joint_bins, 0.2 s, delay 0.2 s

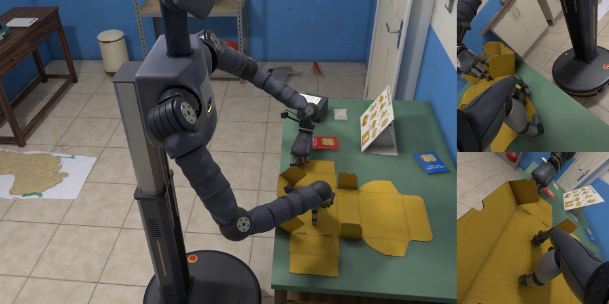R joints 30 21 -53 80 64 -57 -48, 472 -25 836, 0 1 -100, 15 99 1, 76, tips 16 -1 124, 23 90 126, 6 91 125, -9 40 65, -21 39 58. L joints 28 49 -56 79 96 -66 -99, 400 265 816, 1 0 -100, 30 95 0, 28, tips 17 -16 107, 16 -76 107, 6 -43 74, -10 -40 66, -21 -39 60. Torso joints 840. Base. Camera 385 -1195 1987, -14 79 -60, 99 13 -6

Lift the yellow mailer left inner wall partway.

128 128 128 128 128 128 128 198 128 128 128 128 128 128 128 128 128 128 128 128 128 128 128 123 125 139 113 153 115 110 74 128 128 128 128 128 128 128 128 128 128 128 128 128 128 128 128 128 128 128
